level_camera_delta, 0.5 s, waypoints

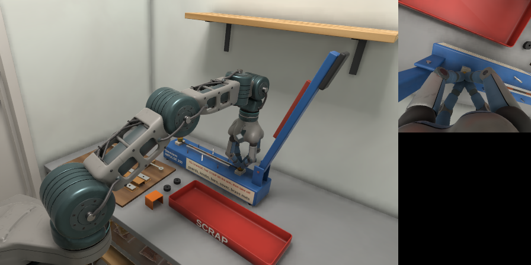R 169 480 771, 0 100 0, -40 0 92, 4, tips 0 -12 155, 12 0 155, 0 11 156, -11 0 155. Base. Camera 587, 3 44 90, 100 -6 0

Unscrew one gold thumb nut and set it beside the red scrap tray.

R500503500500500500523t500489503i514500503m500511503r489500503 B500500500
